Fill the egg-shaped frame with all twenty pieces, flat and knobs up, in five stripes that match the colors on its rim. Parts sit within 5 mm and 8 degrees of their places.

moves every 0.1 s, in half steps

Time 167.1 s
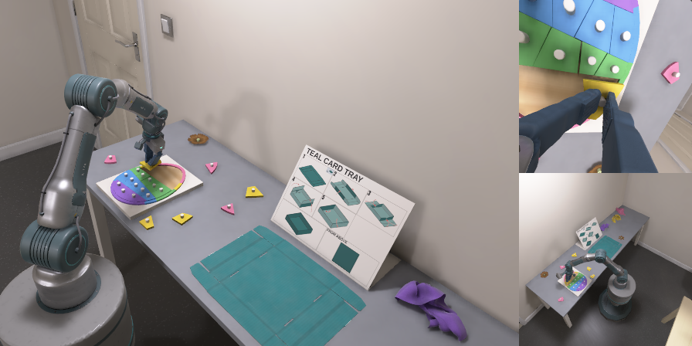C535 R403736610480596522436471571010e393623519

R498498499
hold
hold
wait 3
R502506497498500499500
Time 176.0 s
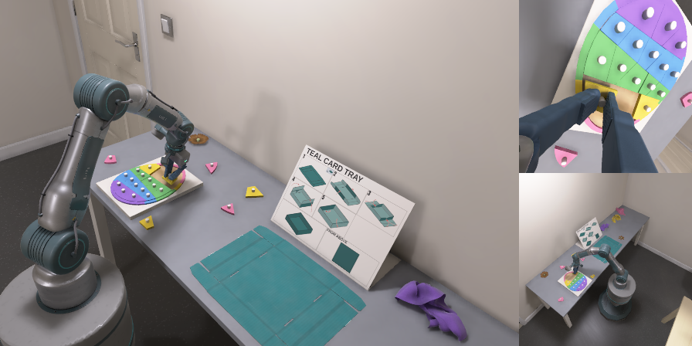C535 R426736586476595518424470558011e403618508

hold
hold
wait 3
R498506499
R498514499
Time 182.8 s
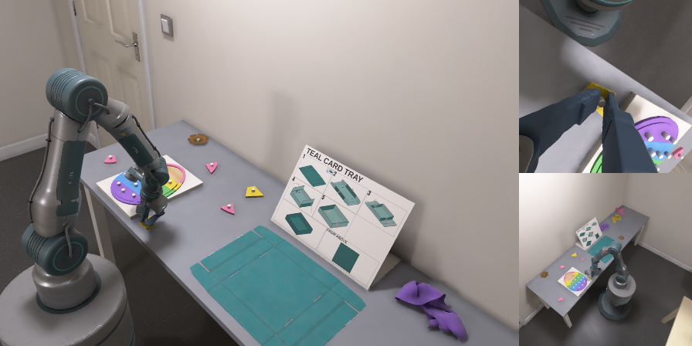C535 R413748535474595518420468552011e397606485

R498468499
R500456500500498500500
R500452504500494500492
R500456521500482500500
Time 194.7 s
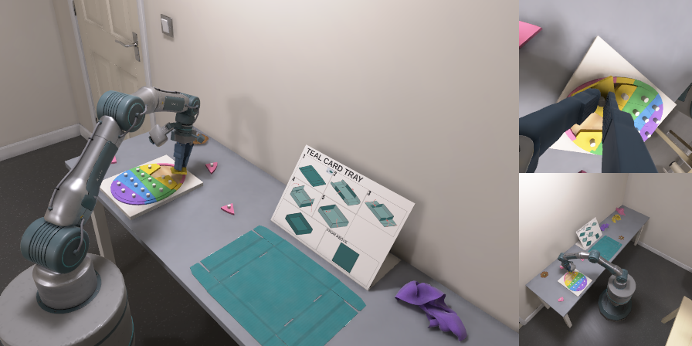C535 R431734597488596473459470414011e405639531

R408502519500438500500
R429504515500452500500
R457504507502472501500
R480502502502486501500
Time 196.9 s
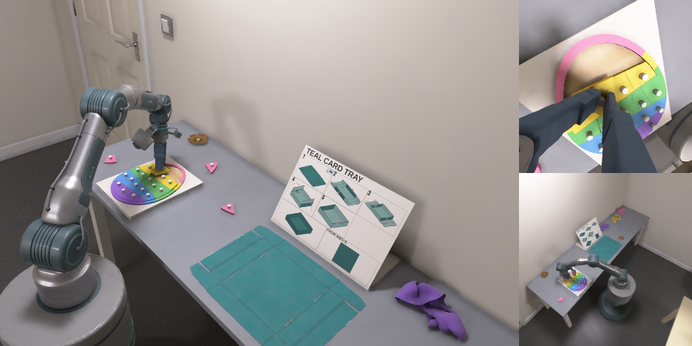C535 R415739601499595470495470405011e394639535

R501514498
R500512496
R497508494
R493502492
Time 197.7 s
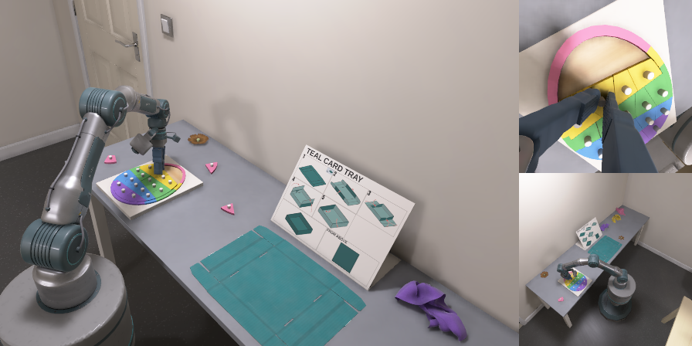C535 R414742599499596471495471405011e393639535

hold
hold
R499498497500500500510
R499498497500500500504
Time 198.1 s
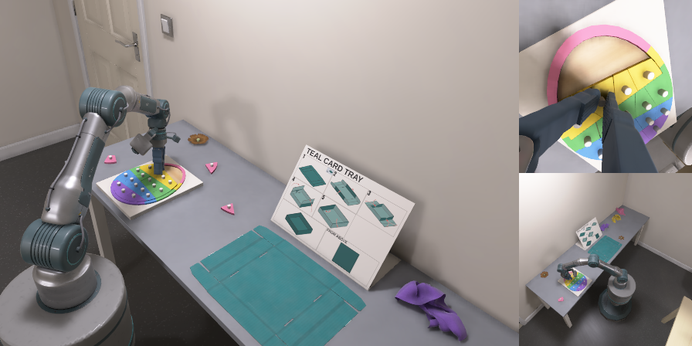C535 R414743599499596471495471405011e393639535

hold
hold
hold
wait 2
R499498497
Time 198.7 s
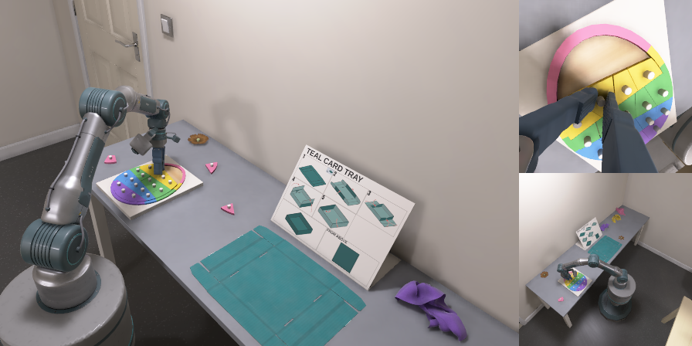C535 R414743599499596471495471405015e393639535

hold
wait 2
R501486498
R501472498
R502464497
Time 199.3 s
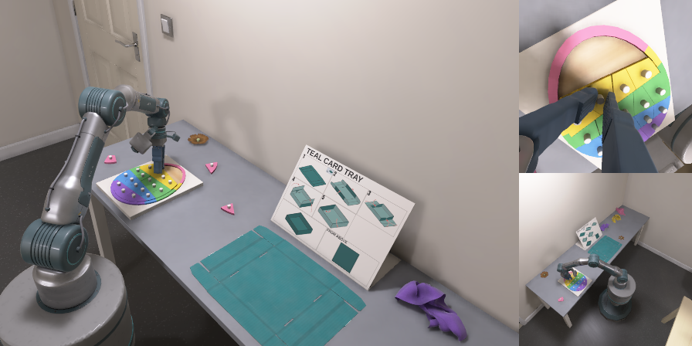C535 R414740599499596471495471405015e393638534

R507464492500498500503
R523472483500496500500
R545482470500494500500
R573490454500490500500
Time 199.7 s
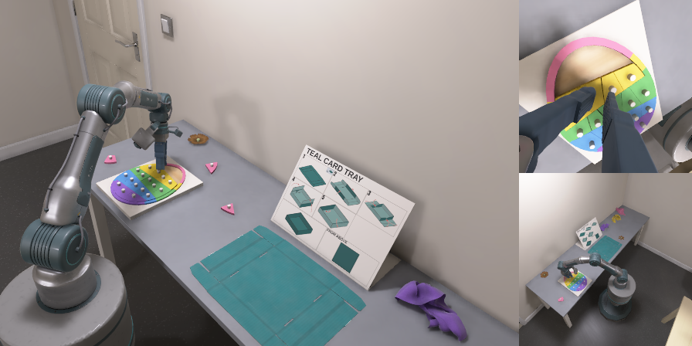C535 R419735596500596471498471404018e395634531

R592496440500486500500
R606498432500484500500
R610500429498484499500
R613504429498484499500
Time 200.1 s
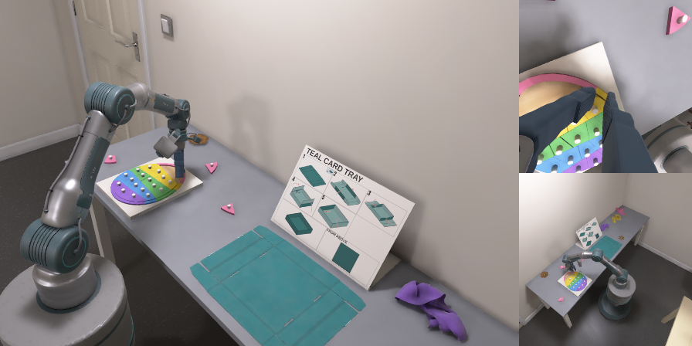C535 R440735582503596471509471405018e404630523

R613508429498482499500
R613512429498482499500
R612516430498482499500
R612518430499482497500
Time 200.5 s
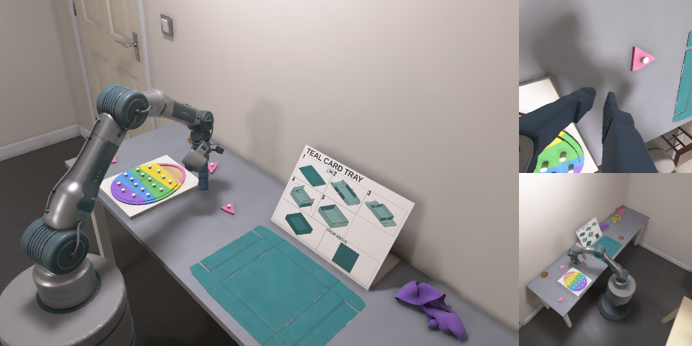C535 R465738566506595471521470407018e414629517

R605518434499484497500
R588514442498486496500
R569512457498490496500
R540506475499494497500
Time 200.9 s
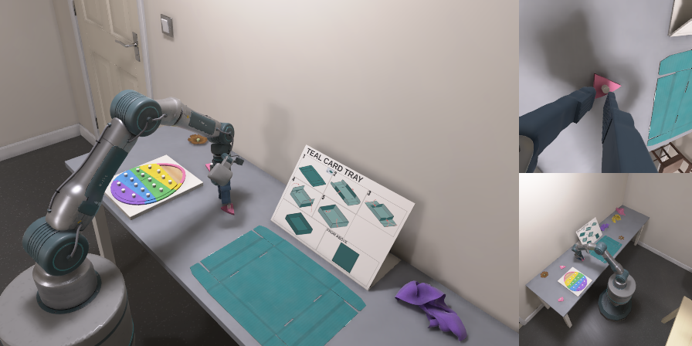C535 R484742554509595470530469410018e423631512

R519502488
R505498496
hold
hold
hold
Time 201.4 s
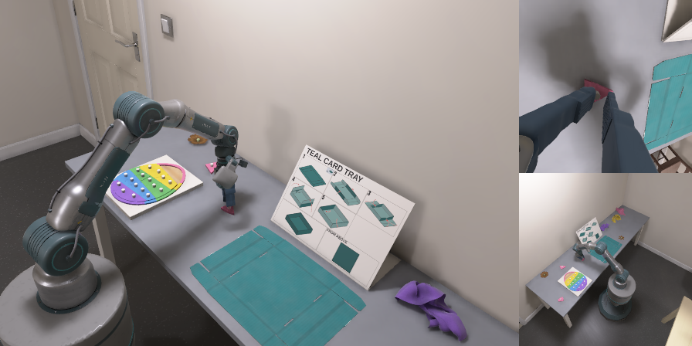C535 R487742552510595471531469410018e424632511

hold
R497496501
R496496500
R496496500
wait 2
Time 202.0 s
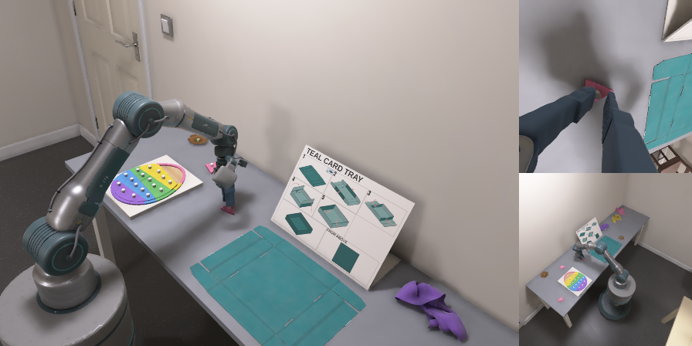C535 R486742552511595471531469410018e424631511

R498510499
R497520501
R498524499
R498518499500498500500
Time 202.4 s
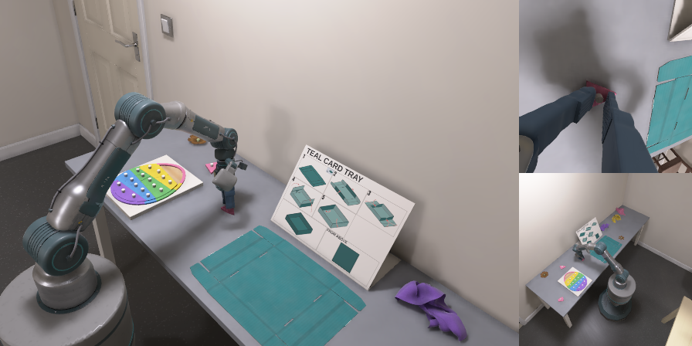C535 R486746553510595470531469410018e425633512

R497510498
R497502498
R498498499
R498498499
R498498499500500500490
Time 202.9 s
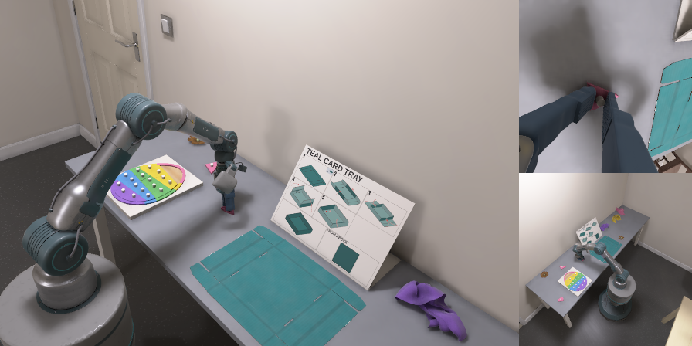C535 R486747552511595471532469410017e426634513

hold
hold
hold
hold
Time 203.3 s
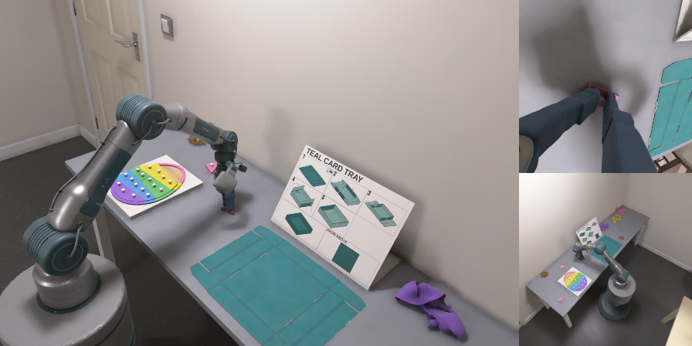C535 R486748552510595471532469411011e426634513

hold
hold
R498498499500500500490
hold
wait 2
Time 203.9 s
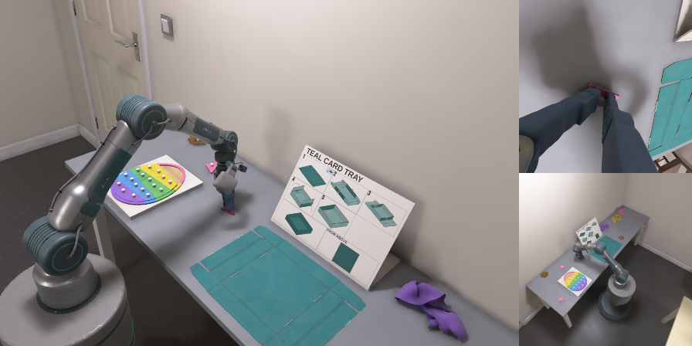C535 R486748552510595471532469411010e426634513

hold
hold
R498482499
R497466501
R496454500500502500500
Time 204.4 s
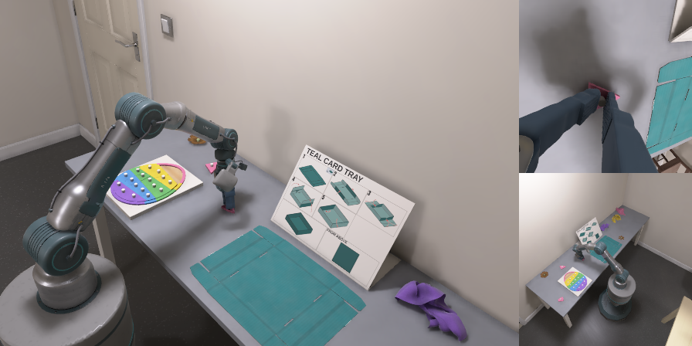C535 R486744553510595471532469411010e425632512

R492454502500506500500
R481454512500518500500
R465460524500534500500
R446476538500554500500
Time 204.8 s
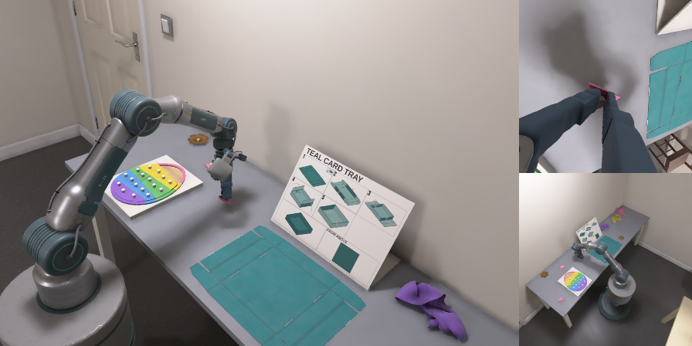C535 R483735555507595470519469407010e422630512

R430490550499570502500
R419496560499580502500
R415496564501586503500
R414498566502588501500
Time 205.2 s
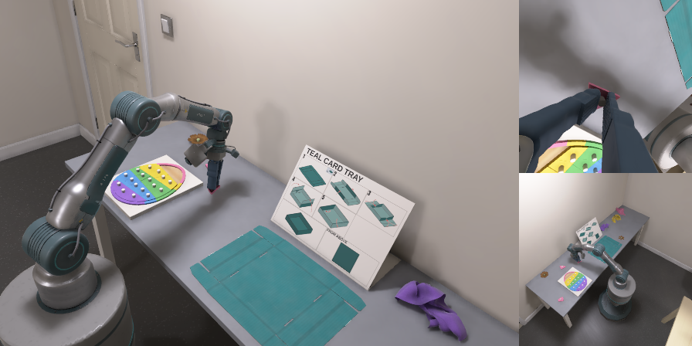C535 R467734568489595471465469412010e421634518

R415498567502588501500
R414498568502588501500
R416498569503588502500
R418498570504588500500
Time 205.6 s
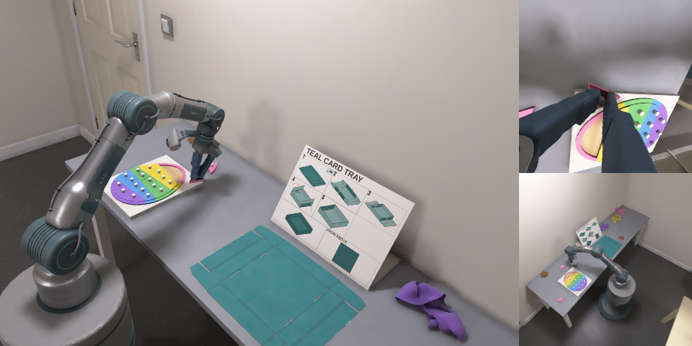C535 R449734583474595484418469451010e417635521

R421498570504588500500
R421498570503588499500
R422496571503588499500
R425498570503586499500
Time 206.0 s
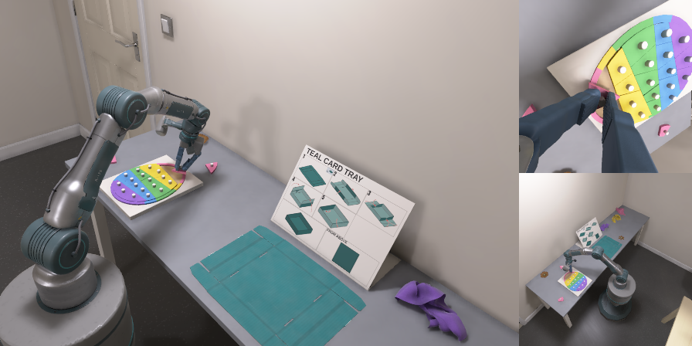C535 R432734599470595503405470512010e410631522

R430498566503582499500
R440502556503570499500
R454504543504556498500
R473504526504534498500
